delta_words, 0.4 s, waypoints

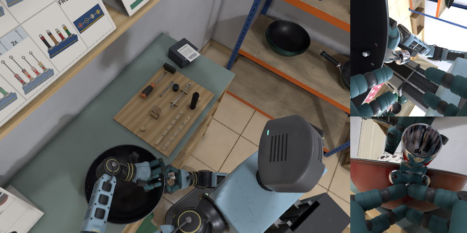R 24 1038 245, -94 -32 -12, -8 -15 99, 0, tips 19 -8 110, 19 7 109, -19 4 110, -19 -7 117. L 44 945 238, 86 50 5, 45 -81 38, 36, tips 19 26 111, 19 -26 111, -19 -26 110, -19 26 111. Base. Camera 1090, 8 88 46, 100 -9 0

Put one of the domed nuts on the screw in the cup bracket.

R right 0 tipaway 0t500502499i500495496m500498499r500502499 L right 26 down 6 away 9 tipnear 41 ccw 26 tipright 5 open 1t500501500i500499500m500500500r500500500 B500500500
